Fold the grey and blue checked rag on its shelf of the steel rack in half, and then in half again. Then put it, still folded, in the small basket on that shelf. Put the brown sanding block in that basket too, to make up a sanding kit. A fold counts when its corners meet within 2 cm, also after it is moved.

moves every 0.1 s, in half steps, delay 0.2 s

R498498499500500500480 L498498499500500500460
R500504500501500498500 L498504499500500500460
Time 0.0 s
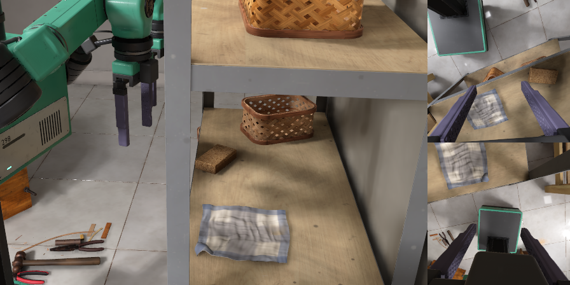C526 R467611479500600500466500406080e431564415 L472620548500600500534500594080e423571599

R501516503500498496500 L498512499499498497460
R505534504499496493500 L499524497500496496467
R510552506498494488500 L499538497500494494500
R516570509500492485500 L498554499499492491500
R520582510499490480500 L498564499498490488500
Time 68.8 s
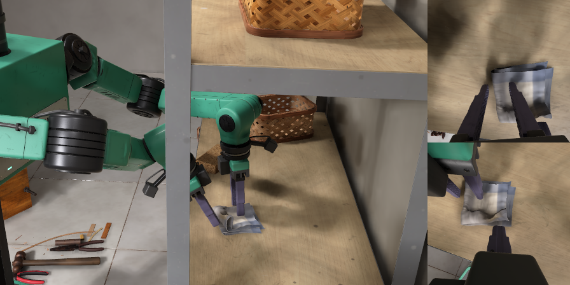C526 R504676506546588509521500402000e448594437 L519682527510599502522500403036e460630574

R451476450501494503500e481470441 L497500501507500473500
R451480450501494503540 L498500499508500471500
R452484453499496502540 L496500499508500471500e480502518
R456488454499496502540 L496500500508500471500
R466492462499496502540 L497500501506500474500
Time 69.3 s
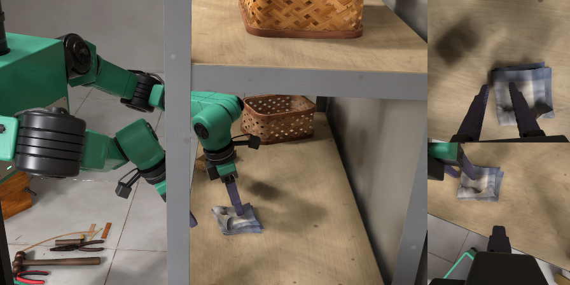C526 R491670493545589512525500403000e443587421 L519681527534594508522501403036e455629580

R474494472499498502540 L498500499505500483500
R486496486499500502540 L498502499502500490500
R495498496
hold
hold
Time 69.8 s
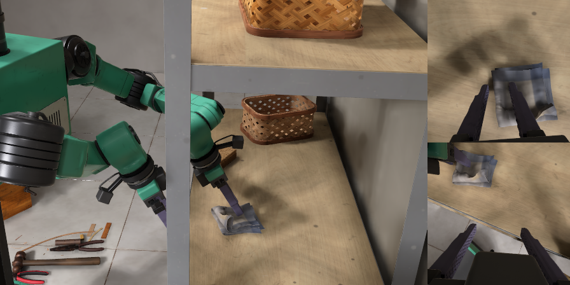C526 R485669487544589513527500404080e439586414 L519681527548587511522500403036e453628583

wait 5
L498502499502500501495
L500502496
L499502491
L500502489499500502495
L500502489499500502495
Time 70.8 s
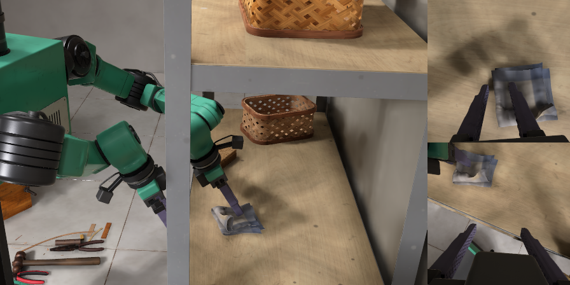C526 R485669487543589513527500404080e439586414 L519681526548587511522500403031e453629582

L500502489500500500495
L500502489500500500495
L500504489502500501495
L499504491502500501495
L500502494500500500495
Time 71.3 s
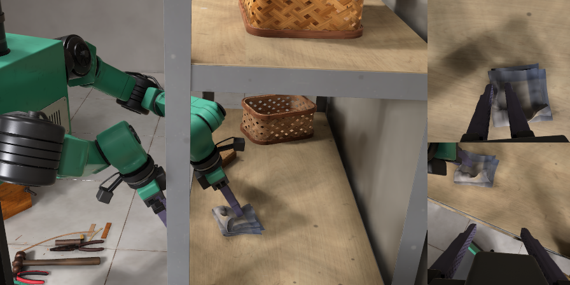C526 R485669487543589513527500404080e439586414 L519681524547587511523500403018e455631579

L499502497499500502495
L498502499499500502496
L498502499500500500497
hold
L498504499500500500497
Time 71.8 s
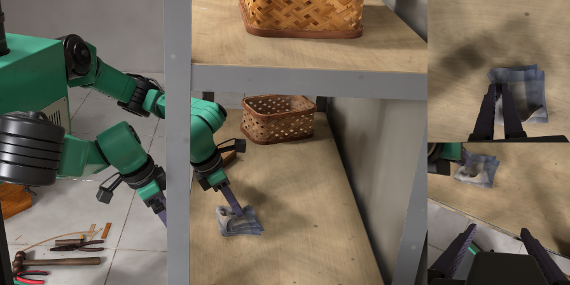C526 R485669487543589513527500404080e439586414 L520681523547587511523500403007e455631578

L498498499500500500511
hold
L498498499
L498490499499502502500
L498484499500506506500
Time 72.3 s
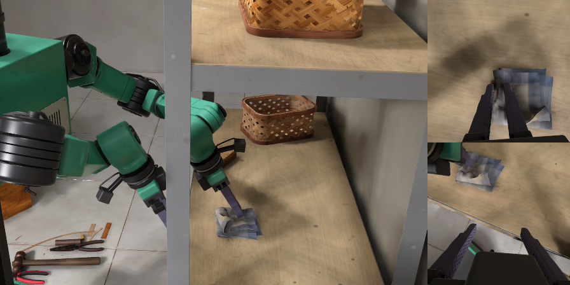C526 R485669487543589513527500404080e439586414 L520681523547587512523501403018e455631579

L499472497499512513500
L498464495497516518500
L503472488499522519497
L509486482503528519500
L512494475506530517500
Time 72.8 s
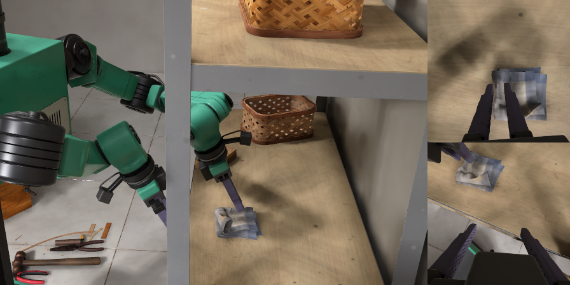C526 R485669487543589513527500404080e439586414 L520675522538592506513501401018e458629578

L513498473507530516500
L513500473505530515500
L513502473504532517500
L513500473502532516500
L515500474500530515500
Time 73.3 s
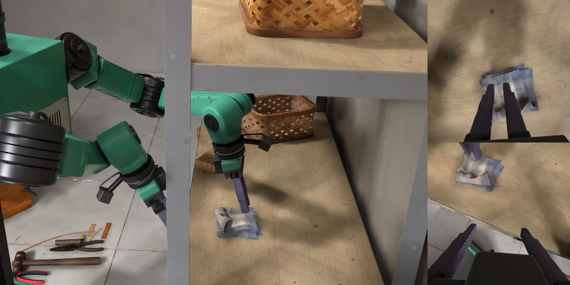C526 R485669487543589512527500404080e439586414 L524674515523597502483506402015e466628569

L515500474500532515500
L513500473499532513500
L511500479498524510500
L506500485500516506500
L503498493501510503500
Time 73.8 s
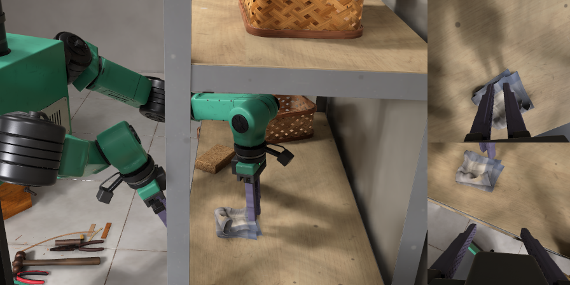C526 R485669487543589512527500404080e439586414 L528675508508600497455501411015e472626559

L499498497500504500500
hold
hold
hold
hold
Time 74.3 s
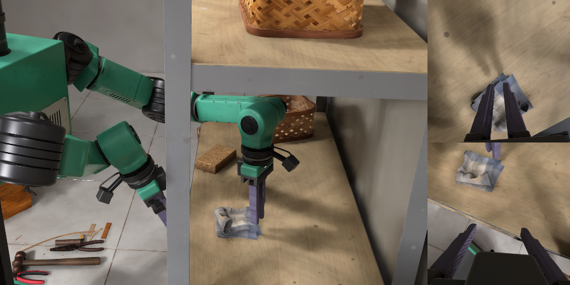C526 R485669487543589513527500404080e439586414 L529675507506600497449500414015e473626557

L499498502
hold
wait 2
R503498503494494498460 L499500497
R508498507491486496460 L500500496
R511498511486478497460 L500500496500502500500
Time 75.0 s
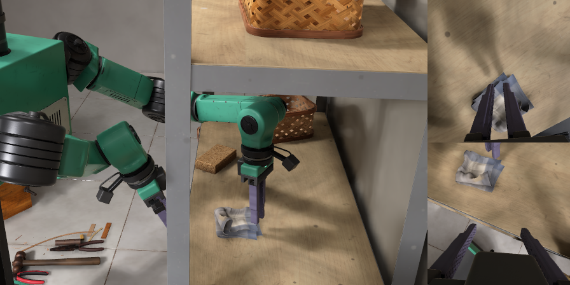C526 R486669487544589512529499404080e439586415 L529675507506600497449500414015e473626557

R514498514482472497467 L500500494500504500500
R517496516480470496500 L501500492500504500500
R517496516480470496500 L500500494500504500500
R517498516480470496500 L499500493500504500500
R517498516479470498500 L499498491500504500500
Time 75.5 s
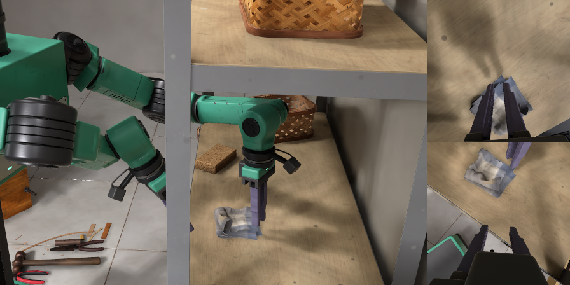C526 R490668491544590508552482416038e443582423 L529676505505600497447500415015e473625556

R516496515479470498500e510482541 L501498492500504500500
R515496517479470498500 L501500492500504500500
R517496516479470498500 L499500493500504500500
R517496516481470499500 L499500493
R516496515481470499500 L501500492502504501500
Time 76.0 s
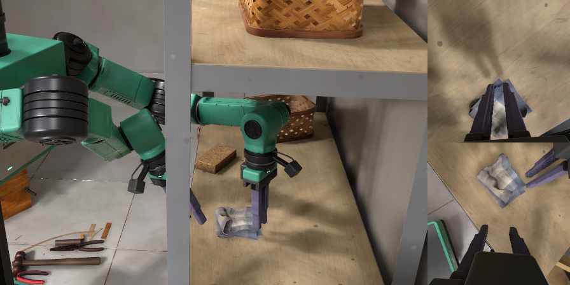C526 R495668496544590502573466440038e445578433 L530676503505600496444500417015e474625554

R515496517481470499500 L501500492
R515496517481470499500 L499500491500504500500
R516496515478470500500 L499500493500504500500
R517496516478470500500 L500500494500504500500
R517498516480470501500e508524518 L500500494
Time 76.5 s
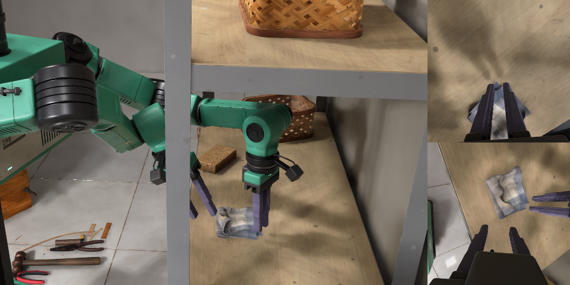C526 R500668500544590498586458471038e446578442 L530677501504600497441500419015e475625551

R516500515480470501500e511540511 L499500493500502500500
R516504513480470501500e508536516 L499500493500502500500
R517506516480470501500e507536520 L499502497
R517510518480470501500e506542522
R516514513482474501500e504544521 L498504499
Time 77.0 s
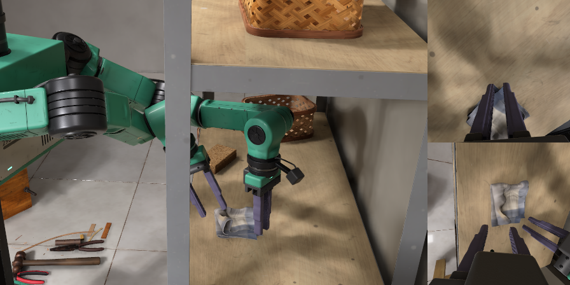C526 R505669505544590493590457505038e448586447 L531677500504600497439500421015e475624550

R516518509484478502500e503544520 L498506499
R517524505491486501500e501544513 L498508499e501498498
R515530500496494499500e500544506 L498510499e498506495
R512526496e499540504 L498510499
R509518495e497526501 L496508499
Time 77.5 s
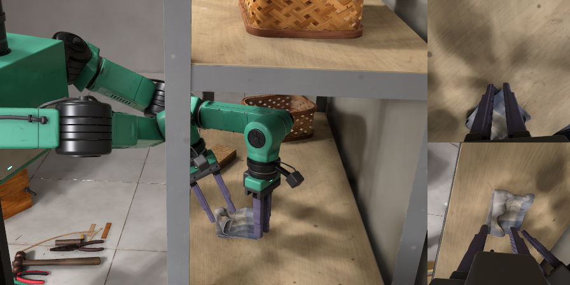C526 R510675507543590490588460525038e449598452 L531680500504600497439500421015e475625550

R503510497e497512501 L498502499
Re499504502
hold
hold
hold
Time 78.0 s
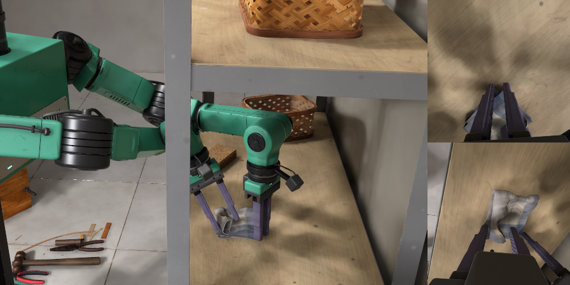C526 R512678507544589490588460525038e449601452 L531681500504600497439499421015e474626550

hold
hold
L496496499
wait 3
R498498499500500500497 L497502501
L497506503
R498498499500500500497 L497506501
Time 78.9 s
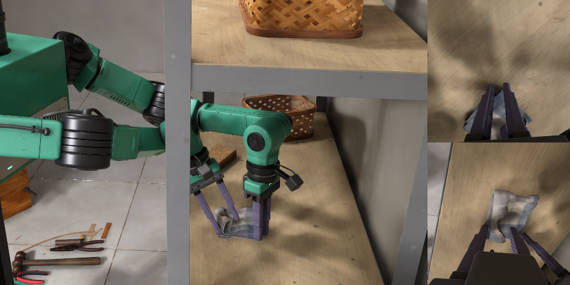C526 R512678507544589490588460525038e449601452 L531681500504600496439500421015e474626550

L498504499
R498498499500500500497
hold
R498498499500500500497
hold
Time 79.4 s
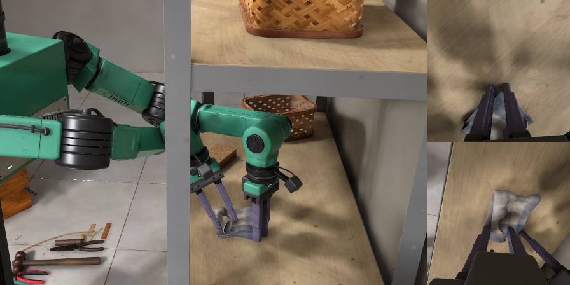C526 R512678507544589490588460525030e449601452 L530682500504600497439500421015e474626550

R498498499501500498497
hold
R501498498500500500497
hold
R498500499500500500497
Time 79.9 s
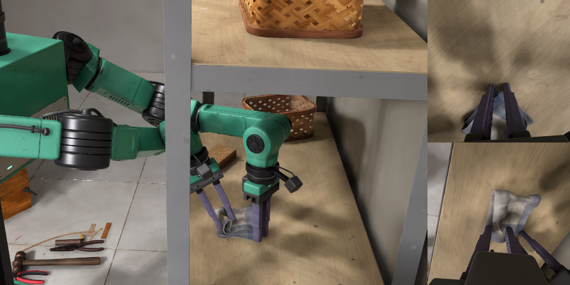C526 R512678507544589490588459525021e449601452 L530682500504600497439500421015e474626550

R498500499500500500490
R498498499500500500491
R498498499500500500495
R498498499
R498498499500500500495
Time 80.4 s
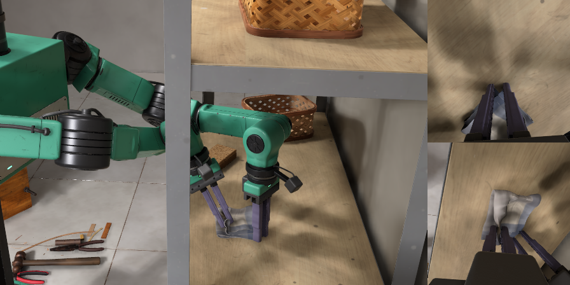C526 R512678507544589490588460525003e449601452 L530682500504600497439500421015e474626550

hold
L500502500
hold
L499502502500500500495
L501502503
L502502505
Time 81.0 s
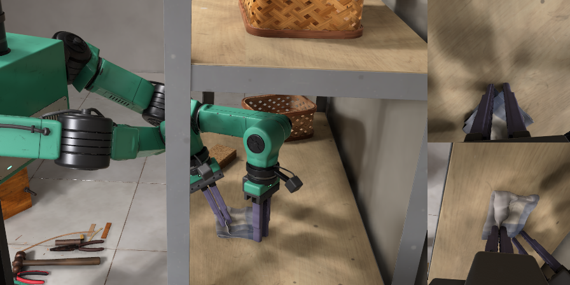C526 R512678507544589490588460525002e449601452 L531682500504600497439500421015e474626550

L501502503500500500497
L501502503
L501502503
L500502504
hold
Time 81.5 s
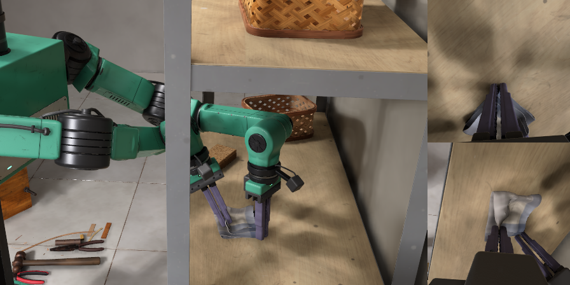C526 R512678507544589490588460525002e449601452 L531682501504600496439499421004e474626550

hold
L498502499500500500497
hold
hold
L497502501501500498505
hold
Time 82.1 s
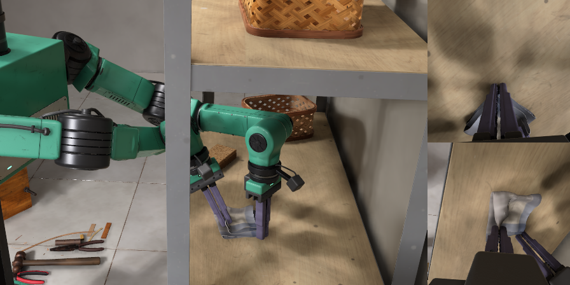C526 R512678507544589490588460525002e449601452 L531682501504600496439499421001e474626550

hold
L499502502500500500497
hold
L498502499502500501505
L498502499
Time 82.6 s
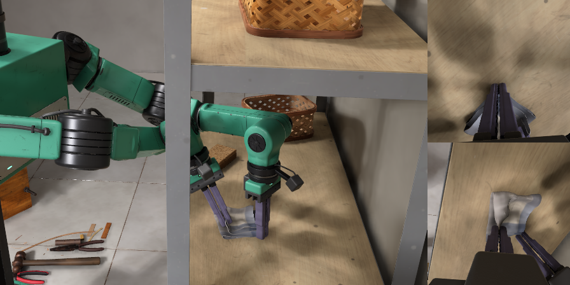C526 R512678507544589490588460525002e449601452 L532682501504600496439500421001e474626550

L498502499500500500500
hold
L497502501500500500497
hold
hold
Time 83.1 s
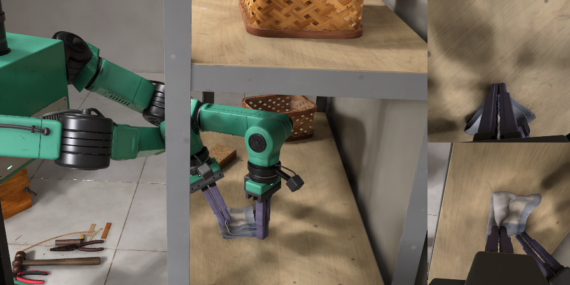C526 R512678507544589490588460525002e449601452 L531682501504600497439500421003e474626550

R499498497 L498502499500500500505
R499498493
R498498488
R498498488
R499498491
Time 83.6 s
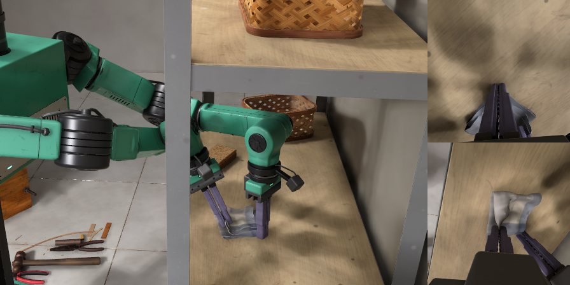C526 R512678506544589490588460525002e449601451 L531682501504600497439500421001e474626550

R499498493
R500498496
L497502501500500500497
hold
hold
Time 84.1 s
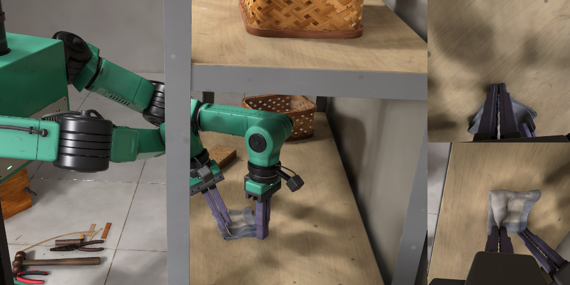C526 R512678504544589490588460525002e449601450 L531682501504600497439500421003e474626550

L498502499500500500505
hold
hold
L497500501500500500506
hold
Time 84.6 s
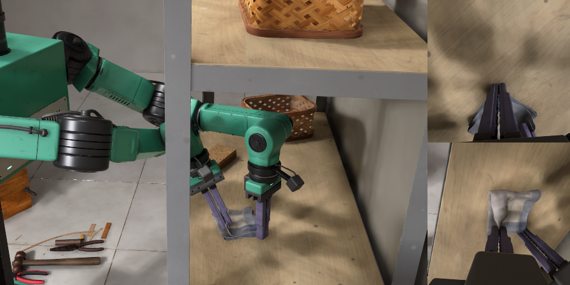C526 R512678504544589490588460525002e449601450 L531682501504600497438500421002e474626550

L500498500
L500496500
L499490497
L501480498500498500500
L500474504500492500500
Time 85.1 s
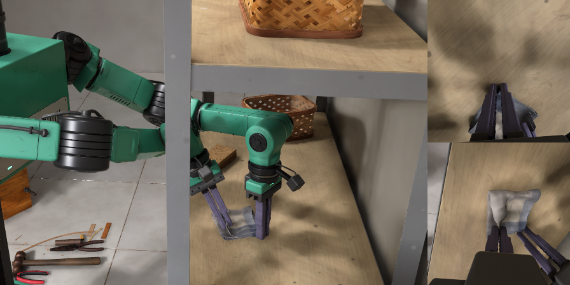C526 R512678504544589490588460525002e449601450 L532681501504600497438500421007e474625550

L500472511500484500500
L500476522502474501500
L498484527502468501500
L496488531502464501500
L496488531501464503500
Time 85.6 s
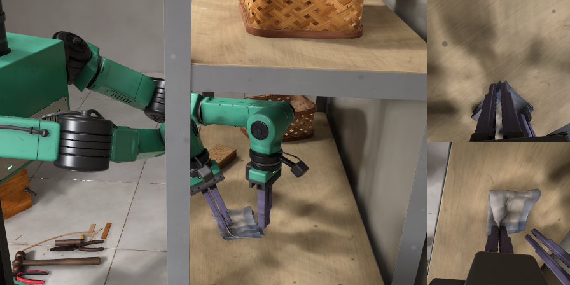C526 R512678504544589490588460525002e449601450 L532676506504600498454500411007e474624553

L496488526501472503500
L497492518500480500500
L499496508500488500500
L499498504
hold
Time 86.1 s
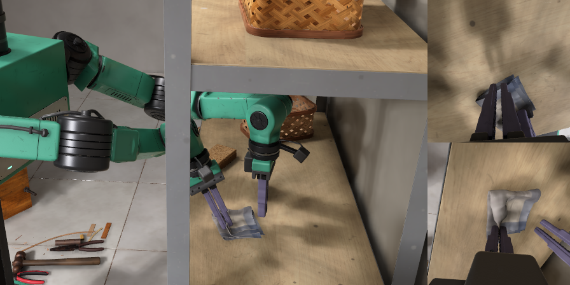C526 R512678504544589490588460525002e449601450 L532674512503600499476500403007e474624557

hold
L496500499501494498537
L496504499501484498500
L498508499501474498500
L499510497501466498500e496514490
L499512497501464498500e497510492
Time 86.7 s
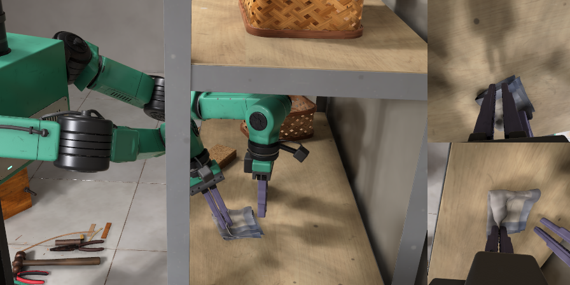C526 R512678504544589490588460525002e449601450 L532674512504600500485500401040e473625557

L498512499501464498500
L500514500501470496500e502498501
L499518497501478498500
L498518499501488498500
L496518499
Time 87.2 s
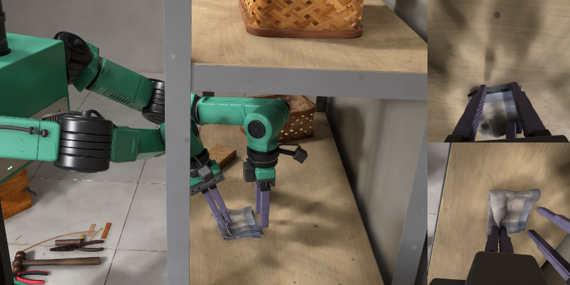C526 R512678504544589490588460525002e449601450 L532679512506600502516501401044e473626556

R498498495 L498512499
R499496493
R500496489
R501498487
R500498489
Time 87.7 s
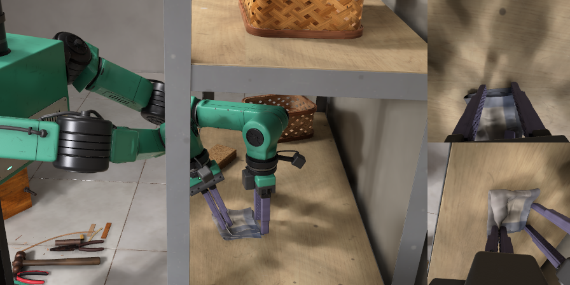C526 R512677503544589490588460525002e449600449 L532682511506600502519501402044e472627556

R499496491
hold
hold
hold
R498500499500500500516
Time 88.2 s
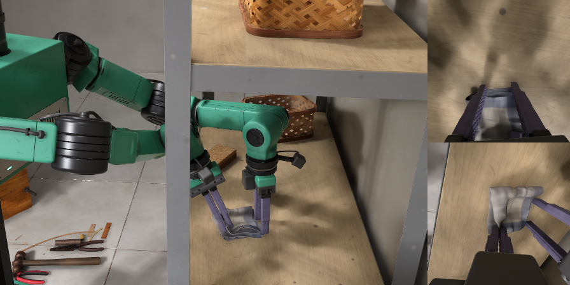C526 R512677501544589490588460525002e449600447 L532682511506600502519501402044e472627556

hold
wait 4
R498496499
R496492500
R493484501
R488476502
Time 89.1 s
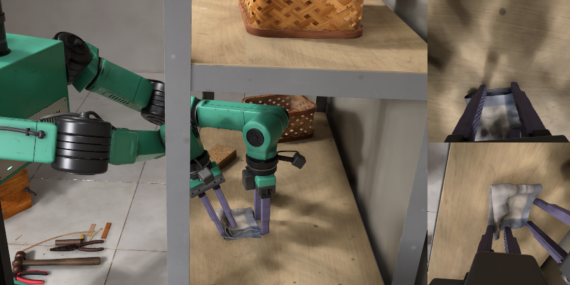C526 R512677501544589490588460525018e449600447 L532682511506600503519501402044e472627556

R485470500
R484468502
R486474503
R490482503
R496488500
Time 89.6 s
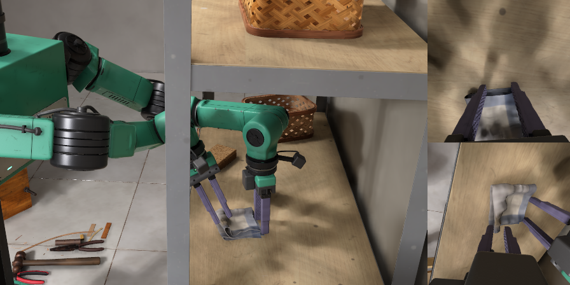C526 R509670502544589490588460525018e449596444 L532682511506600503519501402044e472627556

hold
R498498499
hold
hold
R493498495502500501500 L498500499
R485496490504504501500 L498496499
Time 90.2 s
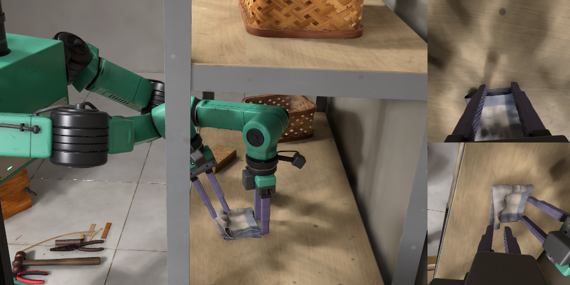C526 R508668502544589490588460525018e449595444 L532682511506600503519501402044e472627556

R474494479506508502500 L498492499
R464494471506510502500e495488459 L500486500
R453494462509514504500e491486449 L500478500
R443494453511518504500 L499474502
R439496449511520504500 L497470503499498497500
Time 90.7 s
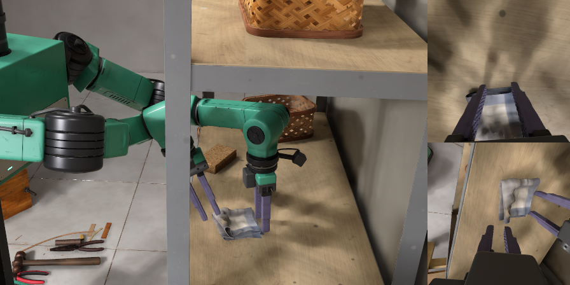C526 R500667496541591492590460516018e448593434 L532679512506600502519501402044e473626556

R439498449510520506500 L491468507500498494492
R439498449510518506500 L482468512502498490500
R438500451510518506500 L476470516502498484500
R444502456508518507500 L470478520504496480500
R454502464506514507500 L466484521505496476500
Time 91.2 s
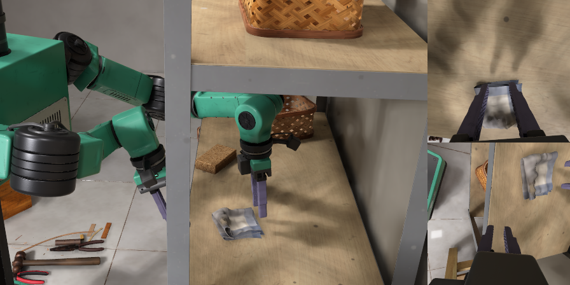C526 R484666482536593495593464495018e441593416 L529671514515599503521500402036e470626563

R467500474505510504500 L468492521507498473500
R478500480503508503500 L470498520506500470500
R484500487501506503500 L471500518506500474500
R487500490501504503500 L475502514505500478500
R492500493 L483502510504500484500
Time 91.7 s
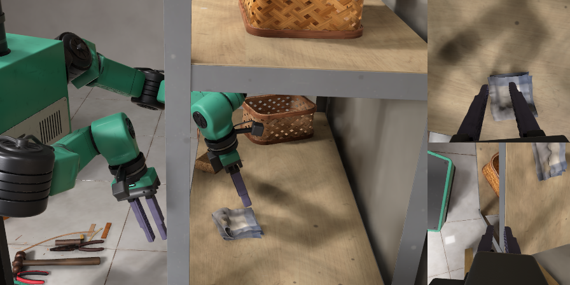C526 R476667476532595496593467485018e436593409 L521669520539592509523500403036e462625577

R495498496 L489500506504500491500
R496498499 L495500502501500496500
hold
L498498499500500500500
hold
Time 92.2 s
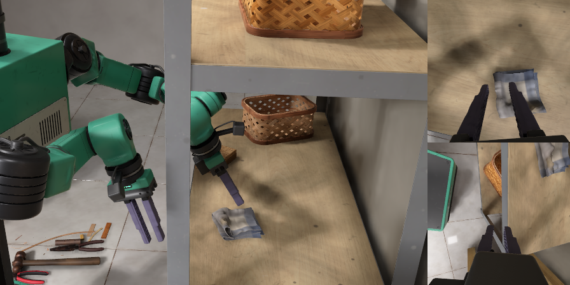C526 R475667475531595496594468484018e435593408 L518670521547588510522500403036e460624580

hold
L498504499
L498512499
L499522497501500498500
L499528497
L499528497
L498524499
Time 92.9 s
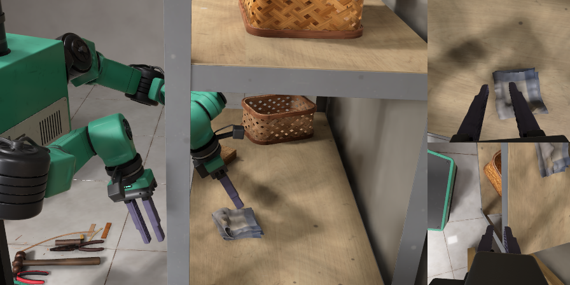C526 R475667475531595496593468484018e435593408 L518674521547587511522500403036e459625580

L498518499
L498510499
hold
hold
hold
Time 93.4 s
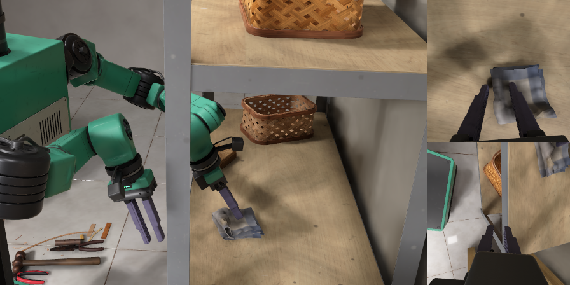C526 R475667475531595496594468484018e435593408 L518679521548587511522500403036e458627580

L500500500
L500506500
hold
hold
hold
L498500499
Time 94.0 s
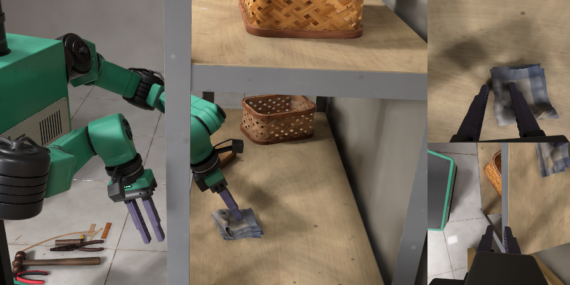C526 R475667475531595496594468484018e435593408 L518680521548587511522500403036e458627579

L498502499
L498502499
hold
L499502497
L500502496500500500495
L499502493
L500502494
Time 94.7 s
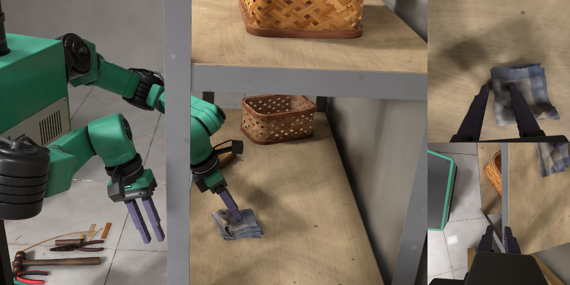C526 R475667475531595496593468484018e435593408 L518681520548587511522500403036e458627579

L500502494
L500502494502500501495
L500502494
L500502494502500501495
L500502494
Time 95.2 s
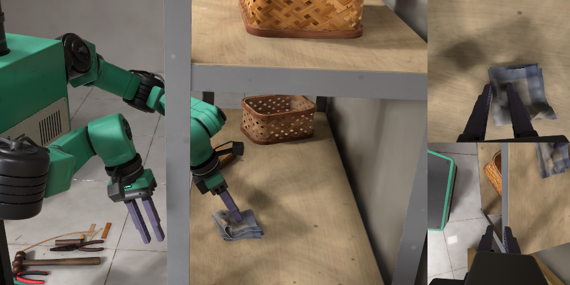C526 R475667475531595496593468484018e435593408 L519681519548587511522500403026e459628577

L500502496500500500495
L500502494
L499502493500500500495
L500504494
L500502494500500500497
